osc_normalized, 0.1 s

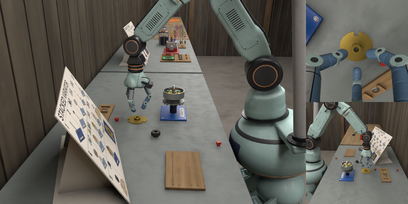R 427 -71 62, 0 0 -100, 98 21 0, 38, tips 0 -27 147, 24 13 146, -23 13 147. Base. Camera 306 1012 512, 5 -93 -37, -100 -5 0

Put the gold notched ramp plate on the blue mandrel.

[-0.004, -0.004, -0.038, 0.001, 0.000, -0.014, 0.46, 0.000, 0.000, 0.000, 0.000, 0.000, 0.000, 0.000, 0.000, 0.000, 0.000, 0.000, 0.000]
